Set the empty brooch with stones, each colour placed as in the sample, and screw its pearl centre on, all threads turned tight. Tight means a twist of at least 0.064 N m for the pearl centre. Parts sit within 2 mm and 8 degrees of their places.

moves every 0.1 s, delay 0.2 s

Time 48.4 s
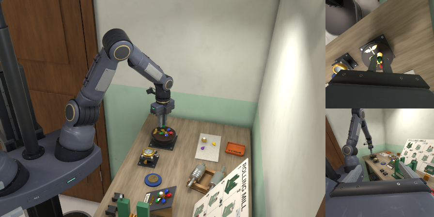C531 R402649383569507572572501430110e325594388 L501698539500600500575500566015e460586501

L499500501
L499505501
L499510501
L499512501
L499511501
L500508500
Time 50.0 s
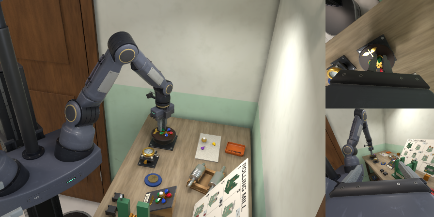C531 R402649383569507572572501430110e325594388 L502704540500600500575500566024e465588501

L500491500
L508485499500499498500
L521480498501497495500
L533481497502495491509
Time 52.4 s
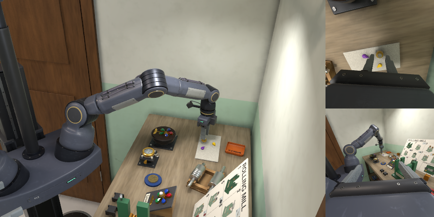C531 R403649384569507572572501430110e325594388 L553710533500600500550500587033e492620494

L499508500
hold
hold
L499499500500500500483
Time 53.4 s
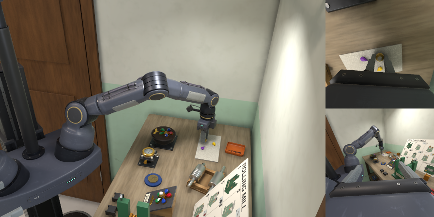C531 R403649384569507572572501430110e325594388 L553714533500600500550500587024e493622494

hold
L499493501500500500490
L499484501500499500500
L497471500501494497500
L494463500501488495500
L486462500501483492500
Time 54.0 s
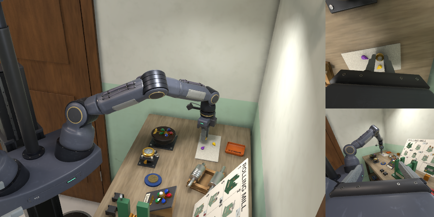C531 R403649384569507572572501430110e325594388 L553708533501600500547499588024e491618494

L479467501501480489500e471464484
L471477501500478489500
L466486501499476490500
L464494501498476493500
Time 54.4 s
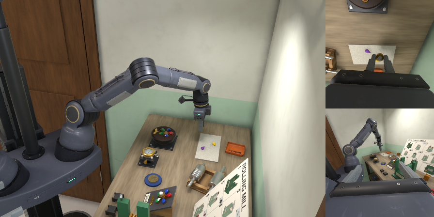C531 R402649384569507572572501430110e325594388 L545695533515599503520494598024e480603488

L463497501497476497500
L462499501495476501500
L462500501494476505500
L462500501494477508500
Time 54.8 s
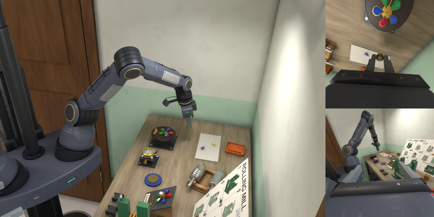C531 R402649383569507572572501430110e325594388 L530693533520598505485498599024e470595485

L463500502495478510500
L463502502495480510500
L464504501496482509500
L473506501498488506500
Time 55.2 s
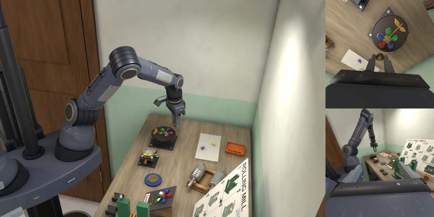C531 R402649383569507572572501430110e325594388 L514694534506600502454501589024e468595482

L482507501499493503500
L492506501
L497502500
hold
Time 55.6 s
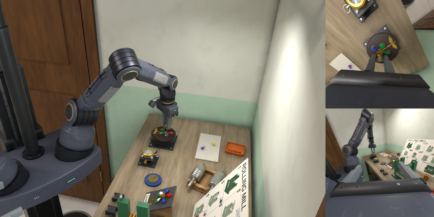C531 R402649383569507572572501430110e325594388 L506697534501600500444500583024e468596481

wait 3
L500500501
L500501501
hold
hold
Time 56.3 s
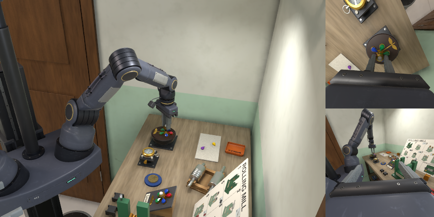C531 R402649383569507572572501430110e325594388 L506697534500600500444500583024e468596481

hold
L499503501
L499508501
L499509501
L500507501
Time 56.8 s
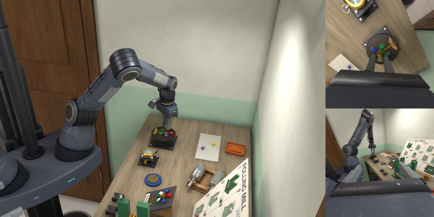C531 R402649383569507572572501430110e325594388 L506698534500600500444500583024e469596481

L500506501
L499505501
L499503500
hold
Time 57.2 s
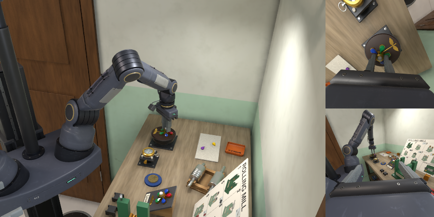C531 R402649383569507572572501430110e325594388 L507701534500600500444500583024e471597482

hold
L500501501500511500500
L500502501500524500500
L500502501500539500500
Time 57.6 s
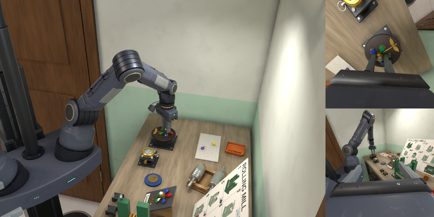C531 R402649383569507572572501430110e325594388 L506702534500600500448500586024e471597482

L500501501500550500500
L499501501500556500500
L499501501500556500500
L499501501500557500500
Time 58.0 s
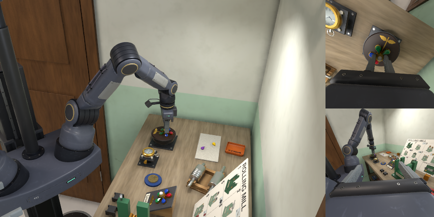C531 R402650383569507572572501430110e325594388 L507702534500600500510500600024e467592490

L499501501500556500500
L499501501500557500500
L499501501500556500500
L499501502500556500500
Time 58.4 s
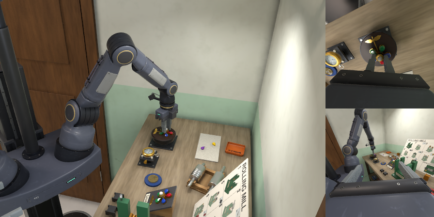C531 R402649383569507572572501430110e325594388 L506702534500600500578500562024e463587500

L499501502500556500500
L500501502500556500500
L500501502500557500500
L500501502500557500500
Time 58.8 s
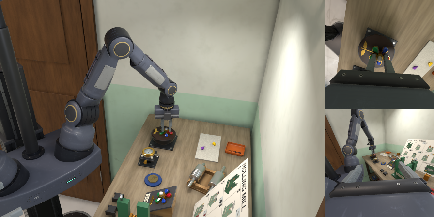C531 R402649383569507572572501430110e325594388 L506702534500600500598500479024e460585509

L500501502500557500500
L500501502500557500500
L500501502500556500500
L500501502500556499500
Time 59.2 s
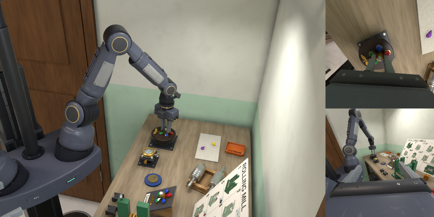C531 R402649383569507572572501430110e325594388 L506702534500600500560500420024e458585515

L501501502500557499500
L501501502500556500500
L501501502500556500500
L501501502500556499500
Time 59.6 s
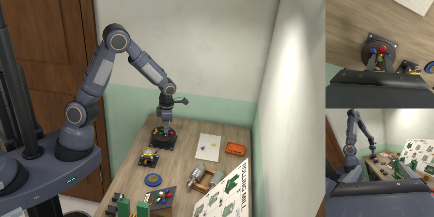C531 R402649383569507572572501430110e325594388 L506702534500600500485500401024e457585518

L501501502500556499500
L501501501500557499500
L501501501500557500500
L501501501500557500500
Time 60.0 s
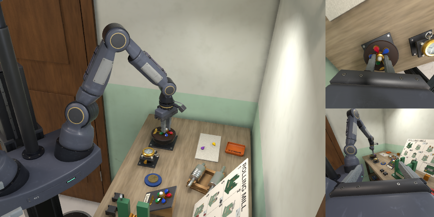C531 R402649383569507572572501430110e325594388 L506702534500600500419500441024e456585521

L501501501500556499500
L501501501500556499500
L501501501500556499500
L501500501500557500500
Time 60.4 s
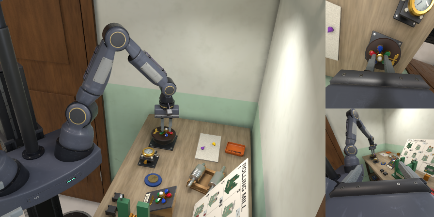C531 R402649383569507572572501430110e325594388 L506702534500600500401500517024e455585523

L500500501500554500500
L500500501500546499500
L500500501500533499500
L500500501500518500500
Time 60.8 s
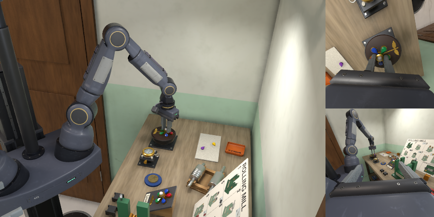C531 R402649383569507572572501430110e325594388 L506702534500600500440500580024e455585525

hold
hold
hold
L500500501500499499510
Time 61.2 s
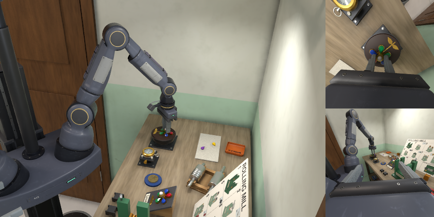C531 R402649383569507572572501430110e325594388 L506702534500600500453500588024e455585525

hold
hold
L500500501500500500500
hold
hold
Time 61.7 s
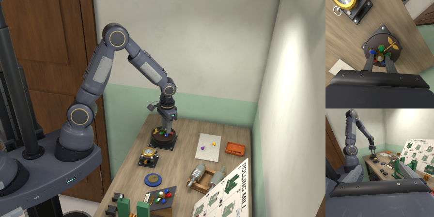C531 R402649383569507572572501430110e325594388 L507702534500600500453500588034e455585525

L499500500500494500500
L499500500500483500500
L499500501500469500500
L498499501500455500500
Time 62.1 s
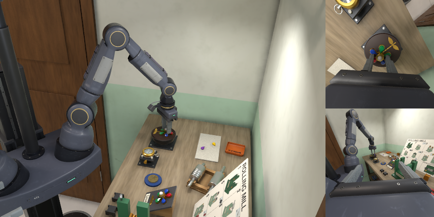C531 R402649383569507572572501430110e325594388 L507702534500600500444500583034e455585525

L499499501500447500500
L499499501500444500500
L499500501500444500500
L499500501500444500500
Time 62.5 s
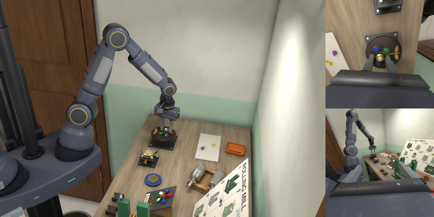C531 R402649383569507572572501430110e325594388 L507702534500600500403500526034e455585523

L499500501500444500500
L499499500500443500500
L498499500500443500500
L498500501500444500500
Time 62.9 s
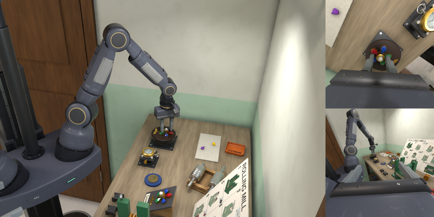C531 R402649383569507572572501430110e325594388 L507702534500600500420500440034e456585521

L499500501500444500500e503500491
L499500500500444500500
L499499500500443500500
L499499501500444500500
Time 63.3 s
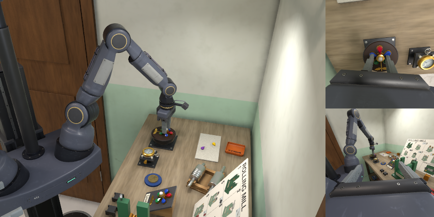C531 R402649383569507572572501430110e325594388 L506702534500600500480500402034e457585518

L499499500500443500500
L499500500500444500500
L499500500500445500500
L500499501500443499500
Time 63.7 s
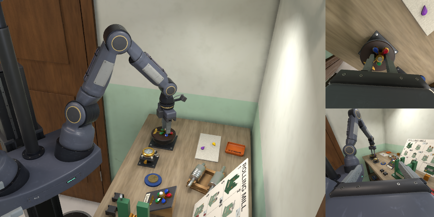C531 R402649383569507572572501430110e325594388 L506702534500600500556500417034e458585515

L500499500500443499500
L499500500500444500500e506502484
L499500500499443500500
L500499501500444500500
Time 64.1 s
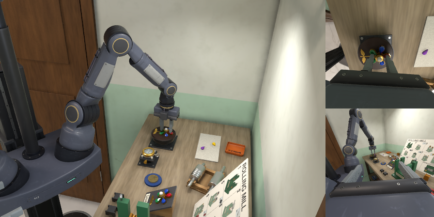C531 R402649384569507572572501430110e325594388 L506702534500600500599500484034e460585510

L499499501500444500500
L499500501500444500500
L500500501500445500500
L500500501500444500500
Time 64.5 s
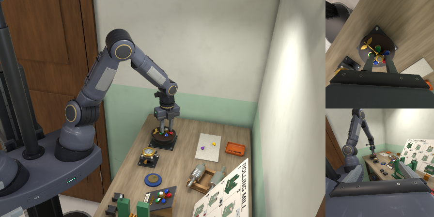C531 R402649383569507572572501430110e325594388 L506702534500600500579500561034e463587502

L500499500500443500500
L499499501500443500500
L499500501500444500500
L499500501500444500500
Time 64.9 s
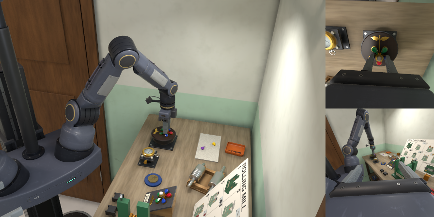C531 R402649383569507572572501430110e325594388 L507702534500600500511500599034e467591492

L499500500500450500500
L499500501500460500500
L499500501500475500500
L500499501500488500500
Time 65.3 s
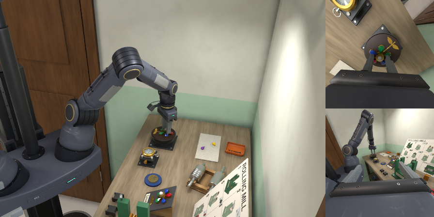C531 R402649383569507572572501430110e325594388 L507702534500600500444500583034e471597483

hold
hold
L499500501500501500481
hold
hold
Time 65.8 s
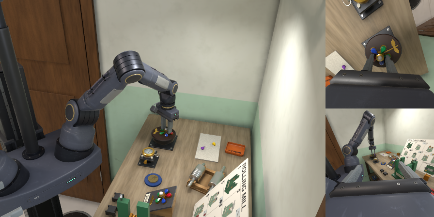C531 R402649383569507572572501430110e325594388 L507702534500600500435500576034e472598481

hold
hold
hold
L499499500500506500500
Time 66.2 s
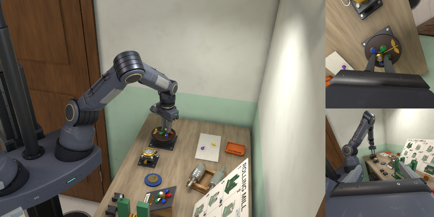C531 R402649383569507572572501430110e325594388 L507702534500600500436500576024e472598481

L499499500500517500500
L499499500500532500500
L499499500500544500500
L499499500500553500500
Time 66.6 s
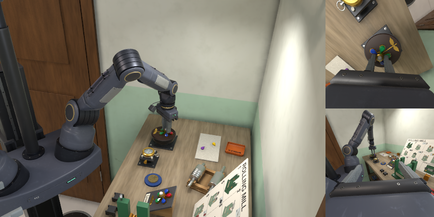C531 R402649383569507572572501430110e325594388 L507702534500600500455500589024e470596484

L499499501500556500500
L498499501500557500500
L498499501500556500500
L498499501500556500500
